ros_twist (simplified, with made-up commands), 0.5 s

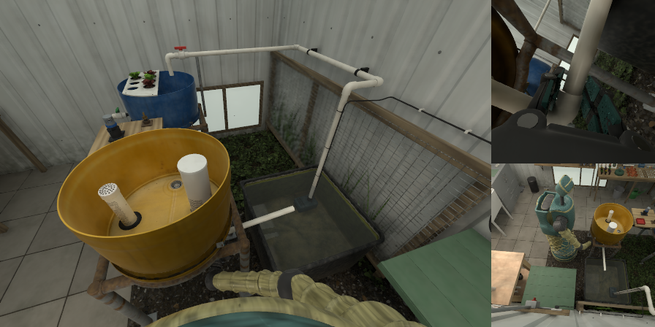R 731 47 422, 98 -20 8, 4 -19 -98, 41. Base. Head -9 41. Camera 134 -13 1496, 74 -11 -66, -15 -99 0

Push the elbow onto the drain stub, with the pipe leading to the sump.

twist: {linear: {x: 0.002, y: -0.001, z: 0.000}, angular: {x: -0.01, y: 0.01, z: 0.00}}
gripper: {position: 0.030}
cmd_vel: {linear: {x: 0.000, y: 0.000}, angular: {z: 0.000}}
head: {pan: 0.00, tilt: 0.00}
